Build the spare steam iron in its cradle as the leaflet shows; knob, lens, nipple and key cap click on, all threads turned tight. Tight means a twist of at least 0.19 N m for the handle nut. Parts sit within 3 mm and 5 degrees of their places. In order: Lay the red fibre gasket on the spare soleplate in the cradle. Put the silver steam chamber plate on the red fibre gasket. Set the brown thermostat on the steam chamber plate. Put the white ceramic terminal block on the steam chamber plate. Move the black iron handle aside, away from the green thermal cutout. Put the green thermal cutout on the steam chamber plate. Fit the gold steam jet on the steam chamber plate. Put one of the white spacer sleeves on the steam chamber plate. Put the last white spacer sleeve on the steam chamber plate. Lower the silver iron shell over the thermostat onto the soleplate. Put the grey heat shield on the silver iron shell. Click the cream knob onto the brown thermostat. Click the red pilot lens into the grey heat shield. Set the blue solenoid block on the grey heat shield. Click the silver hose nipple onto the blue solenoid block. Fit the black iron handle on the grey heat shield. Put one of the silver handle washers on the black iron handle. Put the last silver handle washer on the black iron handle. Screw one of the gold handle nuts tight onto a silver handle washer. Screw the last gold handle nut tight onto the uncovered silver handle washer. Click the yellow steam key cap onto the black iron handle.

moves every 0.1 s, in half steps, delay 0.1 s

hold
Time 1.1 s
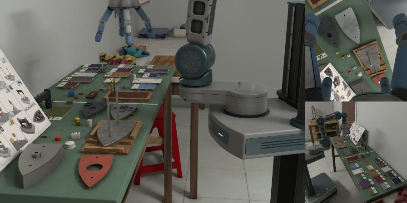C518 R474550596500600500519500402160t500407658i593500658m500593658r407500658e539500570

R500494500
R500484500e500484500
R500476500e500472500
R500478500e501472499
hold
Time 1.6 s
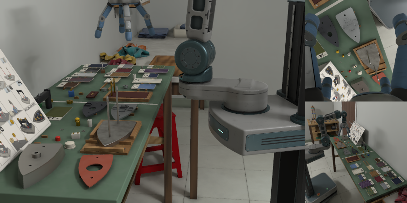C518 R474546596500600500519500402160t500407658i593500658m500593658r407500658e539496570

R500498500
hold
R500498500
hold
R499502496t500507500i493500500m500493500r507500500
R500508482500506500500t500508502i494500502m500494502r506500502
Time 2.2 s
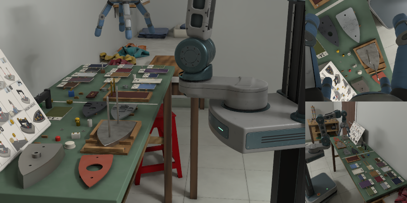C518 R474546596500600500519500402160t500407658i593500658m500593658r407500658e539496570

R499516460500512500500t500515504i476500506m500476506r524500506
R496528436500518500500t500503499i497500499m500497499r503500499
R493540415500524500500
R494550398500530500500t500497497i507500496m500507496r493500496
R496554388500532500500t500501499i500500498m500500498r500500498
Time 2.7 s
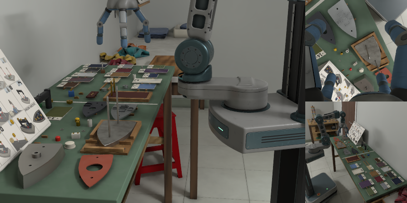C518 R473552584500600500506500400145t500417658i582500659m500581659r418500659e542496565

R495554384500532500500t500511502i485500503m500485503r515500503
R495554384499534501500t500525503i463500503m500463503r537500503
R493556385499532501500t500506501i492500501m500492501r508500501
R493558385499530501500t500491498i512500497m500512497r488500497
R492560386497530500500
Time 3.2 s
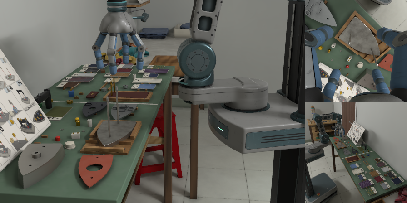C518 R472567553500600501476501403107t500434660i560500661m500560661r440500661e543497555

R489560386497530500500
R485560387499526501500r495500499
R482562387499524501500
R476564390499524501500
R472564391499524501500
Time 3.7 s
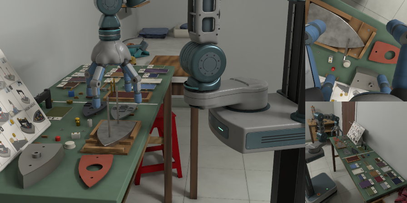C518 R468585520501600501449501414143t500419658i581500658m500581658r419500658e530496539

R470566392499522501500
R470564395497520503500
R471558408497516503500
R473548425496514501500
R479536446497510500500
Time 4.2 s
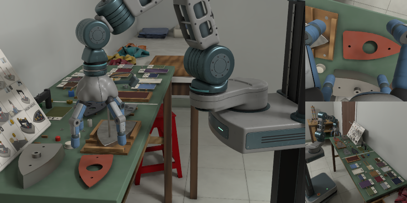C518 R461601494500600501434501425143t500419658i581500658m500581658r419500658e514502522

R485522465499506501500
R492510483
hold
hold
hold
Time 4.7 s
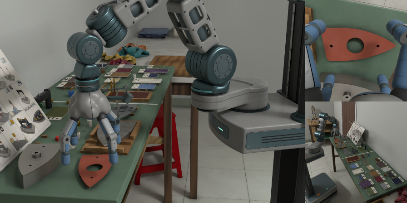C518 R458606487500600500431500428143t500419658i581500658m500581658r419500658e511504519

hold
R501512501
R501526501
R501538501500502500500
R500542500
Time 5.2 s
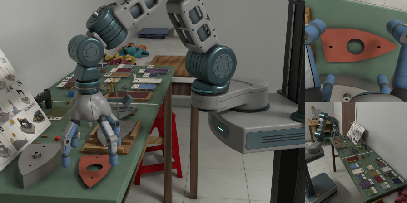C518 R458608487500600500431500428143t500419658i581500658m500581658r419500658e511505519

R500536500
R501528501
R501520501
R500516500
hold
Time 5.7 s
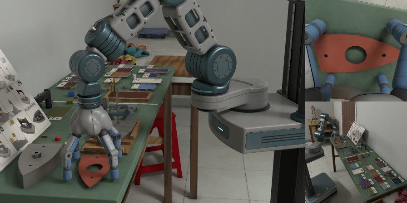C518 R458617487500600500430500428143t500419658i581500658m500581658r419500658e507507517

hold
hold
R500500500t500505500i495500500m500495500r504500500
hold
Rt500505500r504500500
Rt500505500i495500500m500495500r504500500
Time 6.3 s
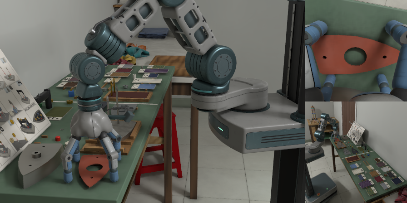C518 R458618487500600500430500428137t500423658i578500658m500578658r421500658e507508516

Rt500505500i495500500m500495500r504500500
Rt500505500i495500500m500495500r504500500
Rt500501500i495500500m500495500r499500500
Rt500499500i495500500m500495500r499500500
Ri495500500m500495500
Ri495500500m500495500
Ri495500500m500495500
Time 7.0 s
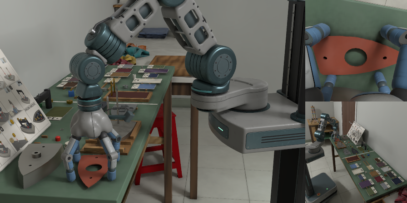C518 R458618487500600500430500428123t500427657i568500657m500568657r423500658e507508516

Ri495500500m500495500
Ri495500500m500495500
Ri495500500m500495500
Ri495500500m500495500
Ri495500500m500495500
Ri495500500m500495500
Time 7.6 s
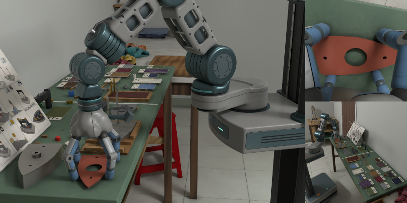C518 R458618487500600500430500428115t500427657i561500657m500561657r423500658e507508516

Ri495500500m500495500
Ri495500500m500495500
Ri495500500m500500499
Rt500503501i497500500m500497500r503500501
Rt500507501i491500499m500490499r510500501
Rt500511500i485500497m500483498r517500501
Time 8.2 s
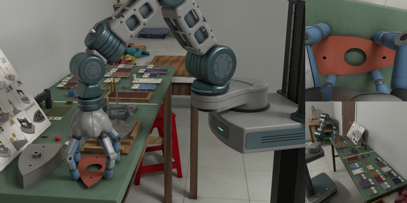C518 R458618487500600500430500428110t500428658i555500658m500557657r424500658e507508516

Rt500511500i483500497m500483498r518500501
hold
Rr516500501
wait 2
R501490501
R501480501
R501462501
R498446504
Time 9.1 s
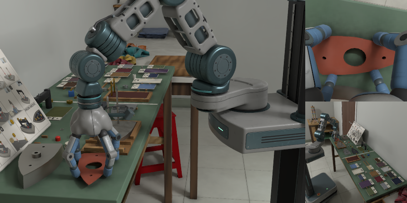C518 R458616487500600500430500429106t500430658i553500657m500555657r426500658e508507517

R498426518500502500500
R497408538500506500500
R494396556500508500500
R495394569500508500500e544476546
R496400582501508499500
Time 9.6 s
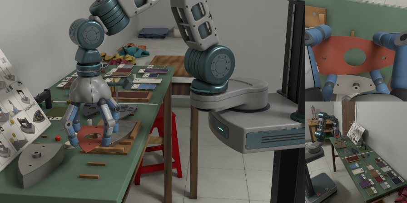C518 R458595494499600500428499431106t500430658i553500657m500555657r426500658e516500526

R497408592501508499500
R496422606500508497500
R495436614500508497500
R492450617501508499500
R490460617501508499500
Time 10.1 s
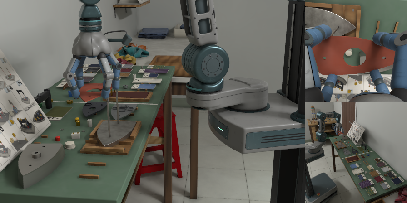C518 R457572520499600499423499436106t500430658i553500657m500555657r426500658e526496539

R489472604501506499500
R491482586501504499500
R494490559
R497494538500502500500
R497496521
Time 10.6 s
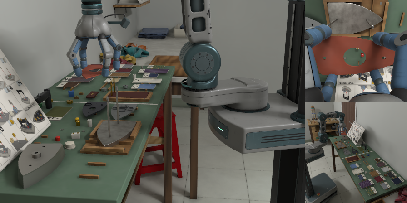C518 R455566544500600500420500440106t500430658i553500657m500555657r426500658e527496548

hold
hold
Ri485501498m501484497r516501501
R501502499
R513512496
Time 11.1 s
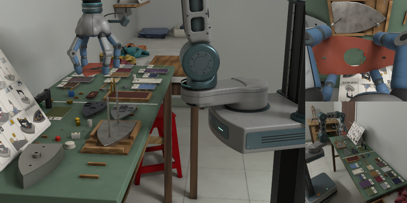C518 R455565547500600499420500440106t500430658i553500657m500555657r426500658e527496549

R527522494501500501500i485501498m501484498r516501501
R541534492i485501498m501484498r516501501
R550542490i485501498m501484498r516501501
R541548492i485501498m501484498r516501501
R527546494i485501498m501484498r516501501
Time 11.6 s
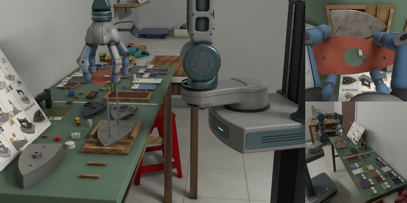C518 R462572545499600500420499440106t500430658i553500657m500555657r426500658e534496548

R513536496i485501498m501484498r516501501
R504526499i485501498m501484498r516502501
Ri485501498m501484498r516502501
Ri485502498m501484498r516502501
R500500500i485502498m501484498r516502501
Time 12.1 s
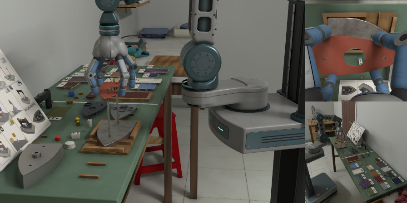C518 R466581544499600500420499440106t500430658i553500657m500555657r426500658e536496547

Ri485502498m501484498r516502501
Ri485502498m501484498r516502501
R499500501i485502498m501484498r516502501
R499502501i485502498m501484498r516502501
R499504501i485502498m501484498r516502501
R501508501i485502498m501484498r516502501
R501508501i485502498m501484498r516502501
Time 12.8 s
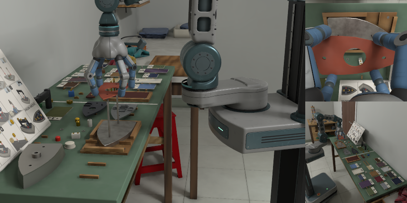C518 R466582544499600500420499440106t500430658i553500657m500555657r426500658e535496547

R500508500i485502498m501484498r516502501
R500510500i485502498m501484498r516502501
R500510500i485502498m501484498r516502501
R500508500i485502498m501484498r516502501
R500508500i485502498m501484498r516502501
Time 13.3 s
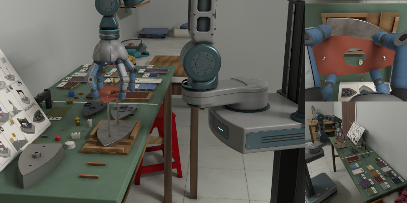C518 R466584545499600500420499440106t500430658i553500657m500555657r426500658e535496547

R500510500i485502498m501484498r516502501
R500510500i485502498m501484498r516502501
R500508500i485502498m501484498r516502501
R500508500i485502498m501484498r516502501
Ri485502498m501484498r516502501
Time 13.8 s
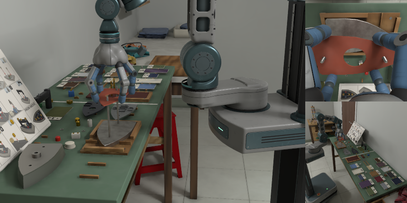C518 R466586545499600500420499440106t500430658i553500657m500555657r426500658e534496547

Ri485502498m502484498r515502501
Ri485502498m502484498r515502501
Ri485502498m502484498r515502501
R500502500i485502498m502484498r515502501
R500516500i485502498m502484498r515502501
R500532500i485502498m502483498r515502501
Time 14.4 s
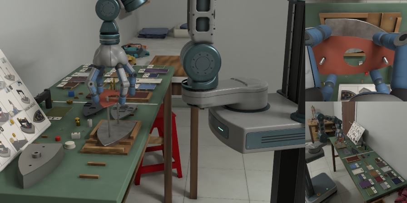C518 R466588545499600500420499440106t500430658i553500657m500555657r426500658e534496547

R500550500i485502498m502483498r515502501
R501562501i485502498m502483497r515502501
R501568501i485502498m502484497r515502501
R500566500i485502498m502484497r515502501
R500554500i485502498m502484498r515502501
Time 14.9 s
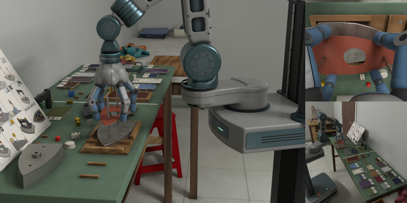C518 R466603545500600500420500440106t500430658i553500658m500555657r426500658e526496547

R500540500i485502498m502484498r515502501
R500528500i485502498m502484498r515502501
R500520500i485502498m502483497r515502501
R500510500i485502498m502483497r515502501
Ri485502498m502483497r515503501
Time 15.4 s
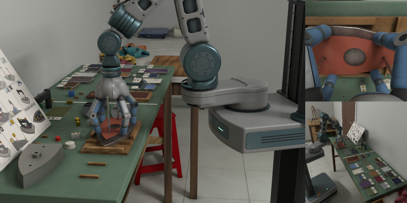C518 R466612545499600500420500440106t500430658i553500658m500555657r426500658e519497547

Ri485502498m502484498r515503501
Ri485502498m502484498r515503501
Rt500507500i488502498m501488498r511502501
Rt500502500i496501499m500496499r504501500
Rt500499500i501500500m500501500r499500500
Rt500497500i503500500m500503500r497500500
Rt500495500i505500500m500505500r495500500
Rt500488500i526500500m500524500r487500500
Rt500490500i524500500m500522500r489500500
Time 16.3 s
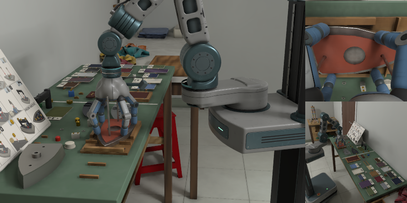C518 R466612545499600500420499440116t500425657i558500658m500560657r421500658e519497547

Rt500498500i517500500m500516500r496500500
R500498500t500504500i505500499m500505499r505500500
R500486500t500504500r509500500
R501470504
R505458517
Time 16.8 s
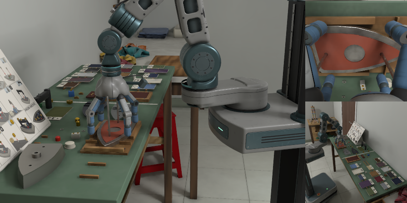C518 R466610545499600500420499440138t500422658i578500658m500579657r419500658e520497547

R507454537e536494508
R509456567
R513462593
R517476614
R515490624
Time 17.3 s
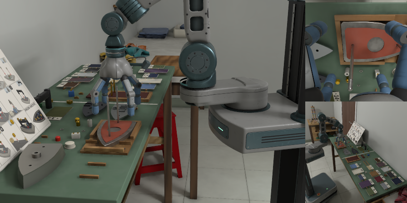C518 R469599561499600500420499440138t500422658i578500657m500579657r422500658e529495551

R508506625
R498518623
R493526609
R490526590
R491520562
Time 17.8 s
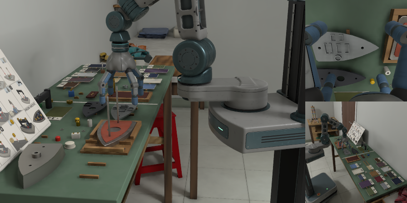C518 R469602592499600499420499440138t500422658i578500657m500579657r422500658e524496565

R492514539
R495508518
hold
R500500500
hold
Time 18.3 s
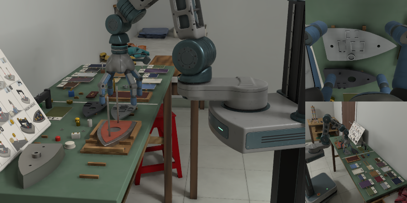C518 R468605600499600500420499440138t500422658i578500657m500579657r422500658e519497572

R500502500t500497500i503500500m500503500r497500500
R500512500501502499500
R501524499
R500538497
R499542499
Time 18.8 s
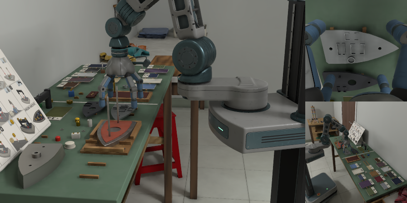C518 R468609600500600500419500441144t500419658i581500657m500581657r419500658e518497573

R500538500
R501528499
R501520499
R500516500
hold
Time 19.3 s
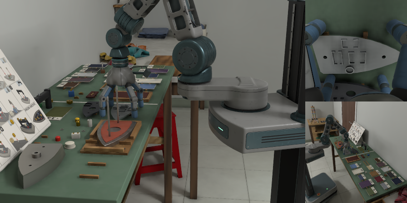C518 R468617599500600500419500441144t500419658i581500657m500581657r419500658e512499576

hold
hold
R500500500t500505500i495500500m500494500r504500500
hold
Rt500505500i495500500m500494500r504500500
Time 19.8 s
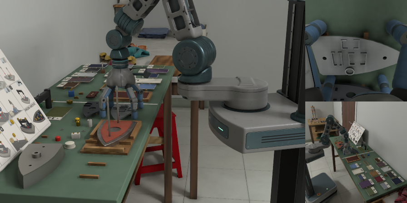C518 R468618599500600500419500441139t500421658i579500657m500579657r421500658e511499576

Rt500499500i495500500m500494500r504500500
Rt500499500i495500500m500494500r504500500
Ri495500500m500494500r504500500
Ri495500500m500494500r504500500
Ri495500500m500494500r505500500
Ri495500500m500494500
